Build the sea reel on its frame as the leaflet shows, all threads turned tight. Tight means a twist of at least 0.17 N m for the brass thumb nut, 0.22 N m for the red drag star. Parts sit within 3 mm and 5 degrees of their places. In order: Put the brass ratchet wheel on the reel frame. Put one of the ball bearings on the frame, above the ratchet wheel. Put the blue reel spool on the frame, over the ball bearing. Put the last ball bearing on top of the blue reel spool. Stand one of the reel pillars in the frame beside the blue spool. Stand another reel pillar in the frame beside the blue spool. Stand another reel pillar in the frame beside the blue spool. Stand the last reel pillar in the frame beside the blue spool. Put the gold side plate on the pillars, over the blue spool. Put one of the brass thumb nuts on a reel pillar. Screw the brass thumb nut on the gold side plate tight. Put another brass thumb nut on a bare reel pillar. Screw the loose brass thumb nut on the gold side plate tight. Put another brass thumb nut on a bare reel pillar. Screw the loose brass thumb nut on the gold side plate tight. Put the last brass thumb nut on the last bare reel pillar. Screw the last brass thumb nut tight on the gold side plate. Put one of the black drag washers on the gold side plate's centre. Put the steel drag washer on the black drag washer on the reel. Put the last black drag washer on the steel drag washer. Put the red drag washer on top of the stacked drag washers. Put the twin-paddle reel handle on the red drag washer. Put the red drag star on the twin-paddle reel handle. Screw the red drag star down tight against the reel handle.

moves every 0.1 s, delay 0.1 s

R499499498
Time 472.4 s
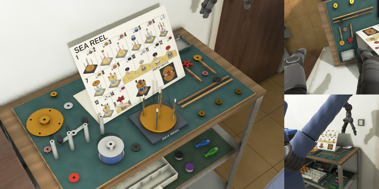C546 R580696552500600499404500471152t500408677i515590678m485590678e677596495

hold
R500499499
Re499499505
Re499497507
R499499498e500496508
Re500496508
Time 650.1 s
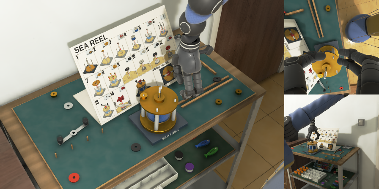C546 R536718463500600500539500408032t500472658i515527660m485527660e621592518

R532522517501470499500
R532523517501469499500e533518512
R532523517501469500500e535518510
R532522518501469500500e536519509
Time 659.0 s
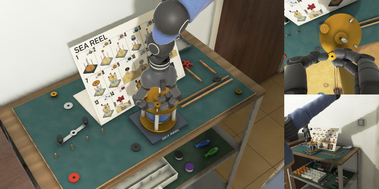C546 R512722446500600500596500528012t500481658i515515660m485515660e590595509

R500504499
R500504498
R500504498
R500505498
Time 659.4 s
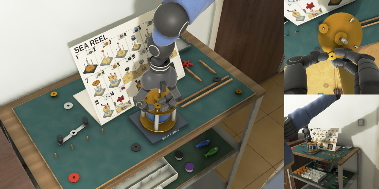C546 R513724446500600500596500528012t500481658i515515660m485515660e589597510

R500505499
R500505499
R500504499
R500503498
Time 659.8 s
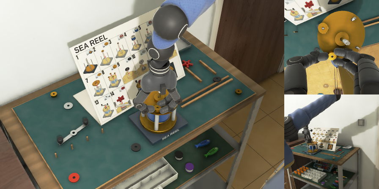C546 R512727446500600500596500528012t500480658i515515660m485515660e589598510

R500498498
R500498499
hold
hold
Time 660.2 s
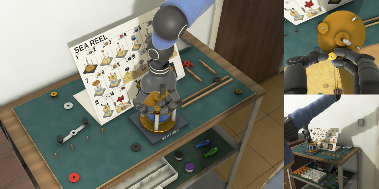C546 R512727446500600500596500528012t500480658i515515660m485515660e589598510

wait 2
R501499499500512500500
R501500499500524500500
R500500499500529500500
R500500499500528500500e501506503
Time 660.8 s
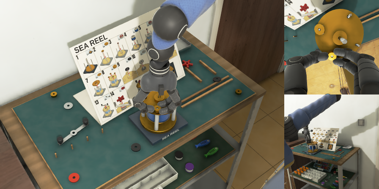C546 R512727446500600500600500506012t500480658i515514660m485514660e589601511

R500500499500518500500
R500500499500507500500
hold
hold
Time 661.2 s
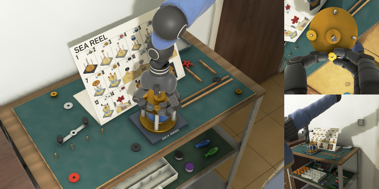C546 R512727446500600500599500483011t500480658i515514660m485514660e589601511

R501496498t500503499i500497498
R501492498t500501500i500499500m500499500
R502487496t500499500i500501500m500501500
R504483493t500498499i500502500m500502500
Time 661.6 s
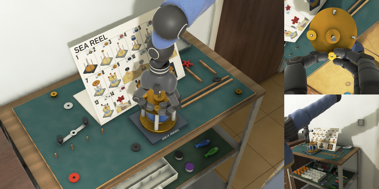C546 R512726446500600500599500483013t500479659i515515661m485515661e590600511

R507484488t500497499i500503499m500504499
R510493486t500494500i500509500m500509500
R515499485t500487501i500516500m500516500
R519500488t500484507i500522510m500522510
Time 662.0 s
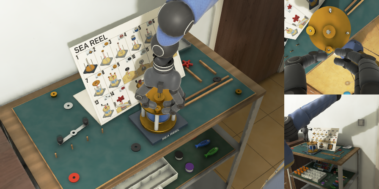C546 R516721442500600500599500484023t500475658i515521660m485521660e591597510

R513500502500500500500t500480516i500522517m500522517e512500505
R504500517t500485516
R503499521i500508508m500508508
R509503519m500502503
